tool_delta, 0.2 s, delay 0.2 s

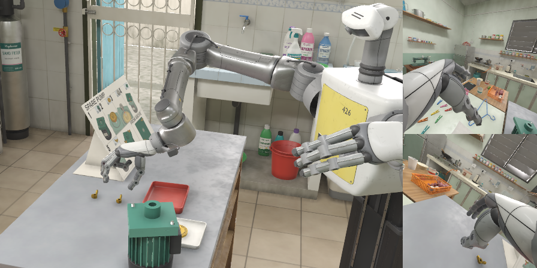R -196 673 1253, -33 94 -13, -94 -33 -2, 57, tips 13 14 134, 25 87 135, 7 88 135, -11 43 71. L 220 328 733, -67 62 40, 69 32 65, 104, tips 9 10 133, 25 -112 135, 7 -113 135, -11 -113 131. Base. Camera 818, 2 38 93, 100 -6 0

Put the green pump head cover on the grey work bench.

R585468460505499477499t500500500m500500500r500500500 L500500500500500500500 B500500500
